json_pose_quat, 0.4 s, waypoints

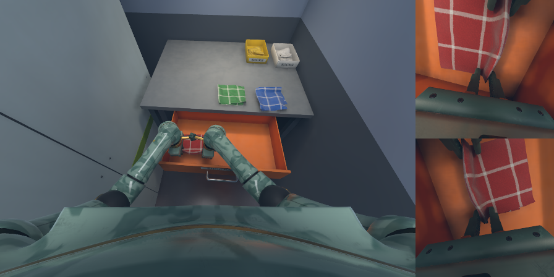R 433 17 695, 13 22 -97, 99 -8 11, 20. L 441 139 698, 11 -4 -99, -99 7 -11, 20. Base. Head 0 60. Camera 132 0 1358, 50 0 -87, 0 -100 0
{"right": {"position": [0.433, 0.017, 0.695], "rotation": [0.037, -0.725, -0.677, -0.123], "gripper": 0.020}, "left": {"position": [0.441, 0.139, 0.698], "rotation": [0.026, -0.679, 0.732, -0.052], "gripper": 0.020}, "base": [0.000, 0.000, 0.000], "head": [-0.001, 1.048]}

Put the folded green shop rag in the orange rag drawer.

{"right": {"position": [0.417, 0.018, 0.697], "rotation": [0.108, -0.733, -0.669, -0.058]}, "left": {"position": [0.426, 0.140, 0.700], "rotation": [-0.040, -0.681, 0.731, 0.020], "gripper": 0.023}, "head": [-0.003, 1.047]}
